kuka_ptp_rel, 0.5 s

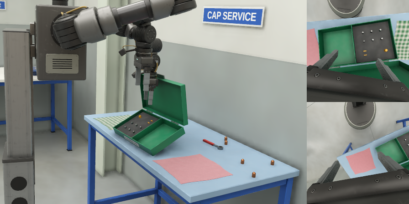R joints 111 18 -99 136 -74 12 -152, 368 -124 378, 0 0 -100, 0 100 0, 110. L joints 93 31 -113 99 -68 1 151, 515 242 226, -3 -1 -100, 10 99 -1, 110. Torso joints 925. Base. Camera -56 -1538 659, 31 92 -23, 95 -31 5

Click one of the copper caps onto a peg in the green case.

R: PTP_REL {A1 0.04, A2 0.06, A3 0.01, A4 -0.07, A5 -0.01, A6 0.08, A7 -0.12}
L: PTP_REL {A1 -1.49, A2 -2.72, A3 -2.37, A4 -11.37, A5 3.17, A6 2.95, A7 -7.85}
